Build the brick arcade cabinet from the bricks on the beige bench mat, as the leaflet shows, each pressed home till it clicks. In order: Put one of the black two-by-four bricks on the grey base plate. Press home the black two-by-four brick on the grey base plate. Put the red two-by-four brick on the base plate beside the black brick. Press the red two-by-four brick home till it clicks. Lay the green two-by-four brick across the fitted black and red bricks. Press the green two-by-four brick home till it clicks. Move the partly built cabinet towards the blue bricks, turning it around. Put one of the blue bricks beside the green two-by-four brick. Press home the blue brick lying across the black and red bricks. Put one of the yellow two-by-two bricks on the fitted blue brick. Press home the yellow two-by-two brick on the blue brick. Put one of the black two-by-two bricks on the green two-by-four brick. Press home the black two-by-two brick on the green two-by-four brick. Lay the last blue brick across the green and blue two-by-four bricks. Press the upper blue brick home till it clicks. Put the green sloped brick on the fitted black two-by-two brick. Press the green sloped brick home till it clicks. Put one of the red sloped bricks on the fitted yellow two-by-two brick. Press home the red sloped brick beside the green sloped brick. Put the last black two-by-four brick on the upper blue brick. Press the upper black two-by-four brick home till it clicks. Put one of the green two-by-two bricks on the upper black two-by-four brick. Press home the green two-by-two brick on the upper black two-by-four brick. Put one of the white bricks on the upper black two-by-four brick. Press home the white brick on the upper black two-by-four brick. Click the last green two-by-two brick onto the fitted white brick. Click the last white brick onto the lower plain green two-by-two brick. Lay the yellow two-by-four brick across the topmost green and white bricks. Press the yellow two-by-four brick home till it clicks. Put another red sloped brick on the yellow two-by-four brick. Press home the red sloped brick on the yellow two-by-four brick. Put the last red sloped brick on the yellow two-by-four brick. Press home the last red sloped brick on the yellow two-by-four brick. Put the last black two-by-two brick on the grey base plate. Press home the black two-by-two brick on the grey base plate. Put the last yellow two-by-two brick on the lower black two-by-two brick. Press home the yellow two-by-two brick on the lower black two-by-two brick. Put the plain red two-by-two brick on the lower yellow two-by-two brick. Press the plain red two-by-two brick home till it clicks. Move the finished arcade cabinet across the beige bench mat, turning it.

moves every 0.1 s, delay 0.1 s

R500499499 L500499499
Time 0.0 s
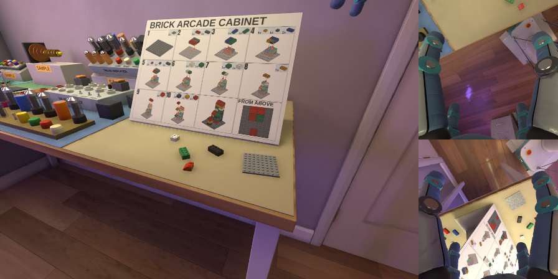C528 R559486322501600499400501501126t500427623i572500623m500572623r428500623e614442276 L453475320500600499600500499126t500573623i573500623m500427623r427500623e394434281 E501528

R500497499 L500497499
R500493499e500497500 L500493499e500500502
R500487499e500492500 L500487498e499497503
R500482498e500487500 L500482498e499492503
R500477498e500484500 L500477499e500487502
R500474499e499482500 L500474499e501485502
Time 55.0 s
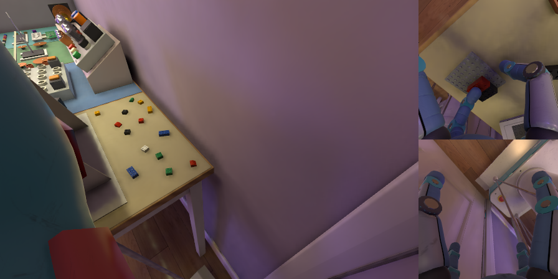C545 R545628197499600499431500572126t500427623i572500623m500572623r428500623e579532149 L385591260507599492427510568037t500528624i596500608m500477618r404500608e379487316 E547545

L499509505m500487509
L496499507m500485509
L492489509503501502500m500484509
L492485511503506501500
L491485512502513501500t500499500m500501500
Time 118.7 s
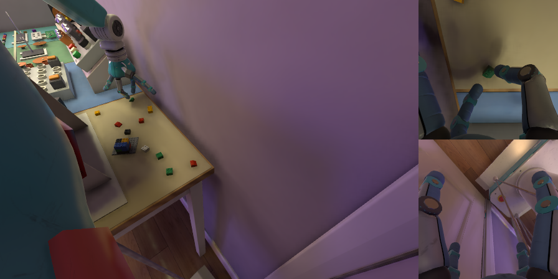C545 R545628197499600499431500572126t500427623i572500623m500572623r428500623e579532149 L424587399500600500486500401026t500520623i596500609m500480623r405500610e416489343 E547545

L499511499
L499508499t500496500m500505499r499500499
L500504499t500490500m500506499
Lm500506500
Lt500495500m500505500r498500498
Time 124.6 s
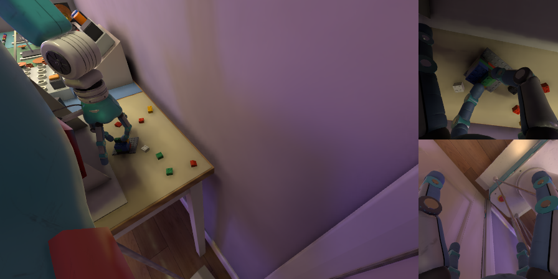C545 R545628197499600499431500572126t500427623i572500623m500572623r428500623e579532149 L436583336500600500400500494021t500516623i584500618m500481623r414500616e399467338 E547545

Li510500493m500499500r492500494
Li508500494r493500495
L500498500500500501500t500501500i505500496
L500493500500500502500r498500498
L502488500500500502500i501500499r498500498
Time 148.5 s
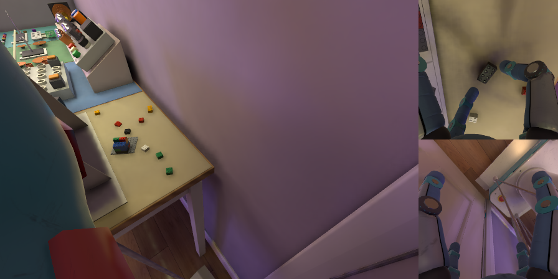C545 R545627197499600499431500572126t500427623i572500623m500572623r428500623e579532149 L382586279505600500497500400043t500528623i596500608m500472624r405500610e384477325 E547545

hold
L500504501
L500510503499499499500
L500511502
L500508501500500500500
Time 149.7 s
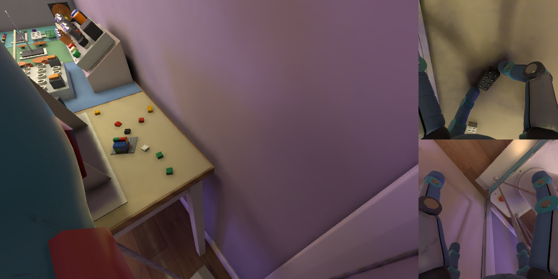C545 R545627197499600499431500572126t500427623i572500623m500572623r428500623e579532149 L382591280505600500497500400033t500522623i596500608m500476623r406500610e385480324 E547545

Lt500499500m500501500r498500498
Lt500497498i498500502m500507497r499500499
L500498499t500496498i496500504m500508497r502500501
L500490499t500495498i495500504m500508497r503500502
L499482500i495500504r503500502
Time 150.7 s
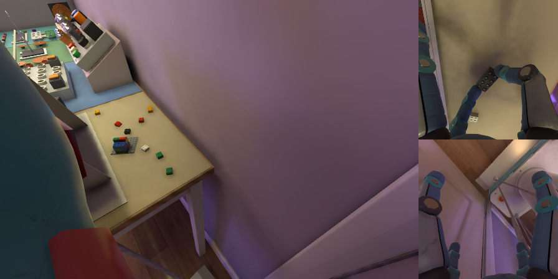C545 R545627197499600499431500572126t500427623i572500623m500572623r428500623e579532149 L382586280505600500497500400028t500520623i587500616m500478623r412500615e384476325 E547545

L502491506499501500500t500495498i501500499r502500501
L504483513498502501500i499500500r503500502
L503473520497504502500i497500502r503500502
L501464526495507502500r503500502
L499456530494509502500
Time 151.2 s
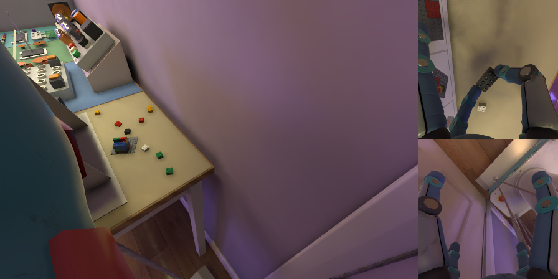C545 R545627197499600499431500572126t500427623i572500623m500572623r428500623e579532149 L382577287503600496493496400028t500520623i585500617m500478623r414500617e386458326 E547545

L498451534493510502500
L499449537492511502500
L499449537491512501500
L500450537491512501500
L501451537492512500500
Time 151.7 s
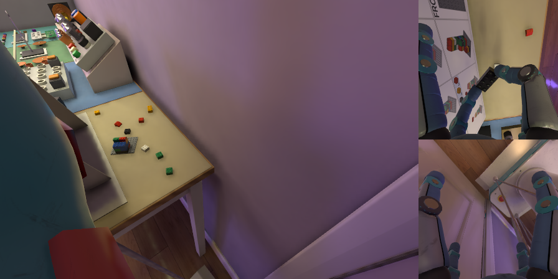C545 R545627197499600499431500572126t500427623i572500623m500572623r428500623e579532149 L382551306498598481473482405028t500520623i583500618m500478623r416500618e390424311 E547545

L504452538493513499500
L509454539494514497500
L514456540496516496500
L520460541497518495500
L528467541499520494500
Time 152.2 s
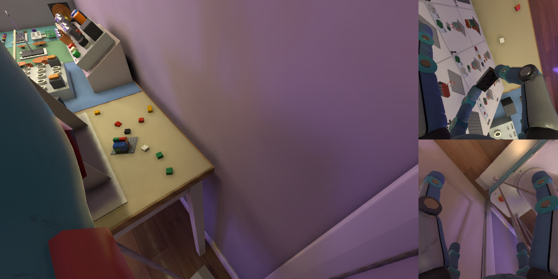C545 R545627197499600499431500572126t500427623i572500623m500572623r428500623e579532149 L387526327495596473448474419028t500520623i583500618m500478623r416500618e390416300 E547545

L535475540500521493500
L543486536502522492500
L549498532503522492500
L552511525504522492500
L551521518505521493500
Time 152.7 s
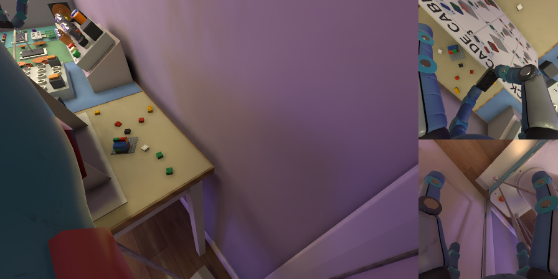C545 R545627197499600499431500572126t500427623i572500623m500572623r428500623e579532149 L409518348498597477417485446028t500520623i583500618m500478623r416500618e389423309 E547545

L548531510506520494500
L544539503506518495500
L539545496506516496500
L532549491506514497500
L524552485505512498500
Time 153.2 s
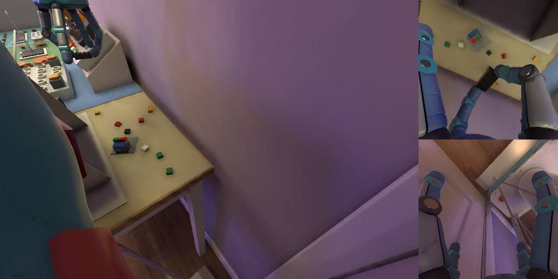C545 R545627197499600499431500572126t500427623i572500623m500572623r428500623e579532149 L433539350500599487403497477028t500520623i583500618m500478623r416500618e392439325 E547545

L516554480504510498500
L508553477504509499500
L503552475503507500500
L499545476502505500500
L495537479502504500500
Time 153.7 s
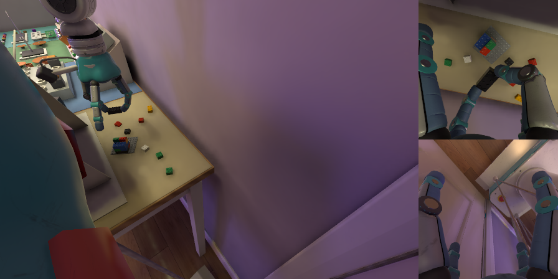C545 R545627197499600499431500572126t500427623i572500623m500572623r428500623e579532149 L440568339500600493400500494028t500520623i583500618m500478623r416500618e396460335 E547545

L494528483
L495520487
L497510493
hold
hold
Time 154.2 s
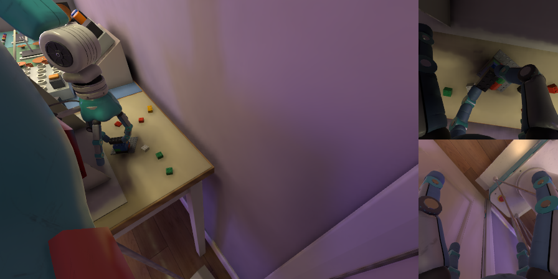C545 R545627197499600499431500572126t500427623i572500623m500572623r428500623e579532149 L438580332500600494400500497028t500520623i583500618m500478623r416500618e396468335 E547545

hold
hold
hold
L500499501
hold
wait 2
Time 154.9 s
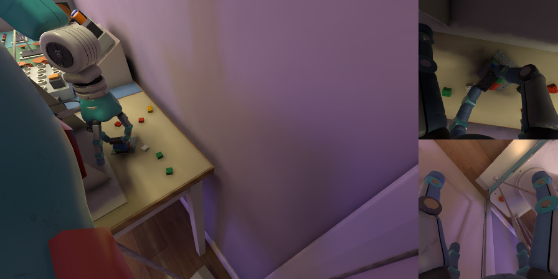C545 R545627197499600499431500572126t500427623i572500623m500572623r428500623e579532149 L438580332500600494400500497028t500520623i583500618m500478623r416500618e396468335 E547545

L499502500500504500500
L499505501500507500500
L499505502500505500500
L499503503500502500500
L499502502e504500503
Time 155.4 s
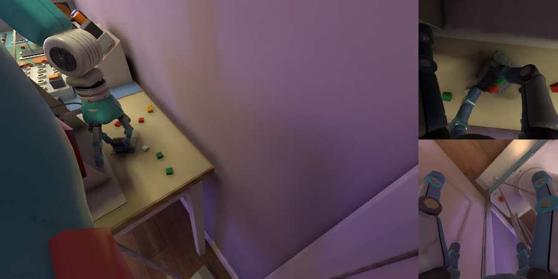C545 R545627197499600499431500572126t500427623i572500623m500572623r428500623e579532149 L437582333500600494400500504028t500520623i583500618m500478623r416500618e396469336 E547545

L500502500e503502502
Le500502500
L499500499
hold
L500500500
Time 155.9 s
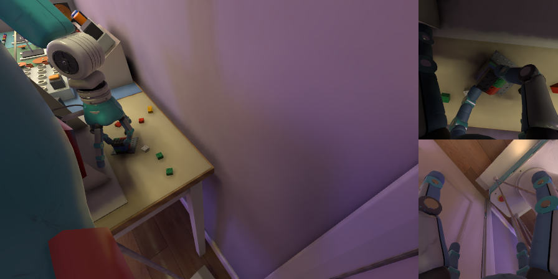C545 R545628197499600499431500572126t500427623i572500623m500572623r428500623e579532149 L437584333500600494400500504028t500520623i583500618m500478623r416500618e397470336 E547545

hold
L500498500
L500497500
hold
L501498500
L501500500
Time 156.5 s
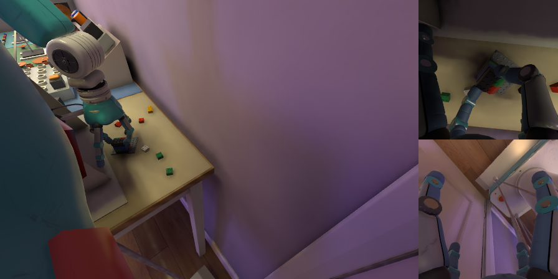C545 R545628197499600499431500572126t500427623i572500623m500572623r428500623e579532149 L437583333500600494400500504028t500520623i583500618m500478623r416500618e397470336 E547545

L500502500
hold
hold
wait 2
L500498500t500496499m500505499
Lt500499500m500502500
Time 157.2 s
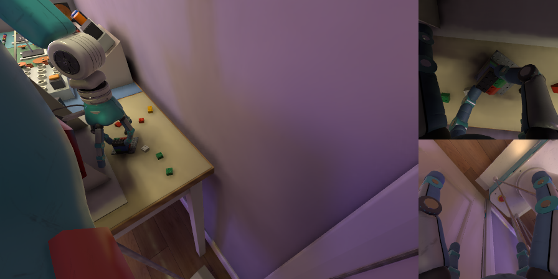C545 R545628197499600499431500572126t500427623i572500623m500572623r428500623e579532149 L438584333500600494400500504028t500519623i583500618m500478623r416500618e397470336 E547545

Lt500501500m500499500
Lt500502500m500498500
Lt500503499m500497499
Lt500504500m500496500
Lt500506500i506500496r494500496
Li509500493m500497500r491500494
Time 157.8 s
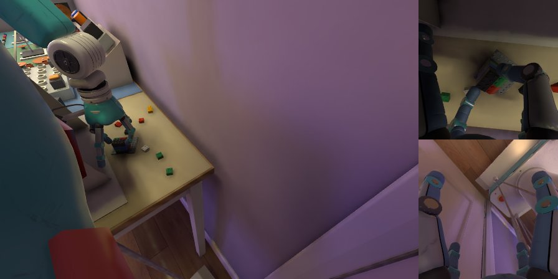C545 R545628197499600499431500572126t500427623i572500623m500572623r428500623e579532149 L438584333500600494400500504038t500525623i584500618m500474623r415500617e397470336 E547545

Li510500493r491500493
Lt500502500i508500494r493500494
L499498500t500501500i505500496r495500496
L500492499501500501500
L502487499502500502500i501500499
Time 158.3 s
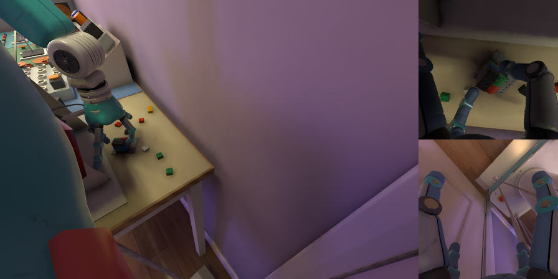C545 R545628197499600499431500572126t500427623i572500623m500572623r428500623e579532149 L438582333499600495400499504043t500528623i594500610m500472623r404500609e397469336 E547545

L513488499503501503500i503500498
L522493498504500504500
L518500498503500504500i502500498
L509504499502500502500
L501507500501500501500
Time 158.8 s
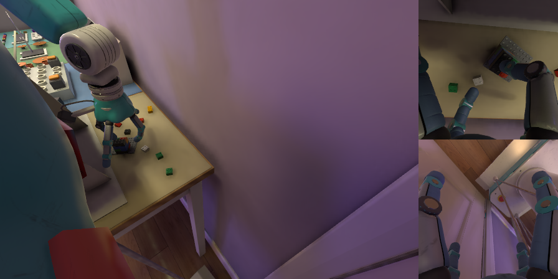C545 R545628197499600499431500572126t500427623i572500623m500572623r428500623e579532149 L445580333493600500400493504043t500528623i596500608m500472623r404500609e400473338 E547545

L498508500
L497508500
L498510500
L498511500
L498512500t500503502
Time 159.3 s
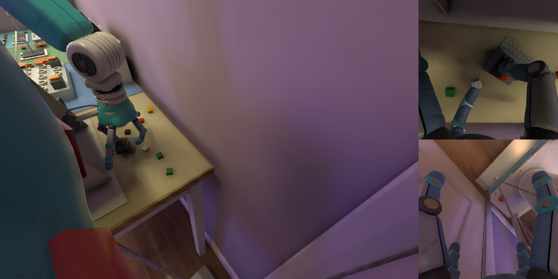C545 R545628197499600499431500572126t500427623i572500623m500572623r428500623e579532149 L444583333491600501400491504040t500525621i596500608m500472623r404500609e400476339 E547545

Lt500504504
Lt500505505
Lt500506505
Lt500507505
L500509500t500508505
L507500499
L513491499499502497500t500509505
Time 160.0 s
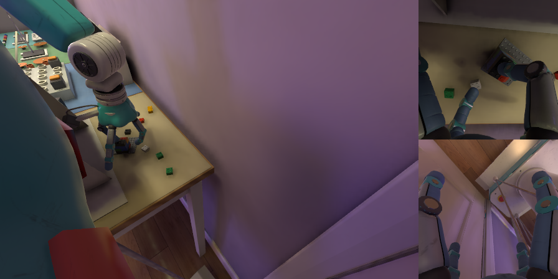C545 R545628197499600499431500572126t500427623i572500623m500572623r428500623e579532149 L444582333490600501401490504041t500526622i596500608m500472623r404500609e401476339 E547545

L516488498499510497500
L517489496500519497500t500491499m500504500
L520497494500528497500t500486497m500505500
L523506494499533497500
L524511495498535497500m500505500e519514508
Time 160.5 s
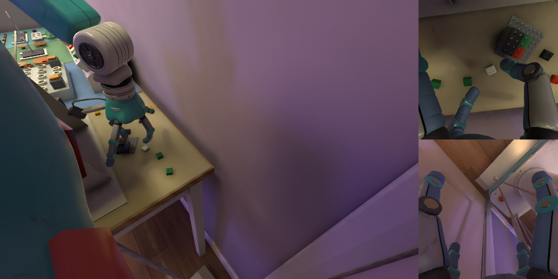C545 R545628197499600499431500572126t500427623i572500623m500572623r428500623e579532149 L454579331495600502407495536035t500523624i596500608m500475623r404500609e405478341 E547545

L522512495498535497500m500505500e519514507
L518512496499533498500t500496498i499500501m500505498
L513512496499529499500t500499500i501500500m500502500
L507508498499517499500
Lm500500501
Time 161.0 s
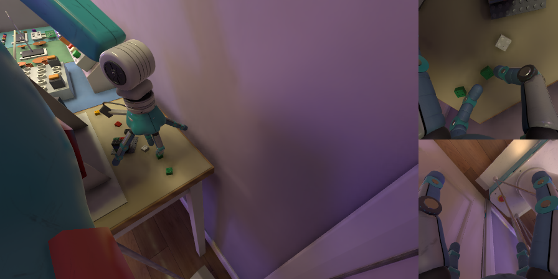C545 R545628197499600499431500572126t500427623i572500623m500572623r428500623e579532149 L464586329500600500443500582025t500518623i597500608m500480622r404500609e413484343 E547545

L499499499500501500500t500501500
L499499499
hold
hold
hold
hold
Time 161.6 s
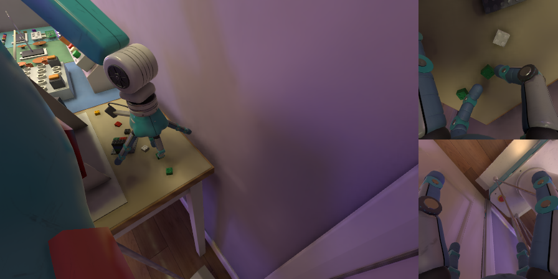C545 R545628197499600499431500572126t500427623i572500623m500572623r428500623e579532149 L464587329500600500444500583026t500520623i595500609m500480623r404500609e413484343 E547545

hold
L500499499
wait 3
L500505499500499500500
L501510499
L501511499
L501509500
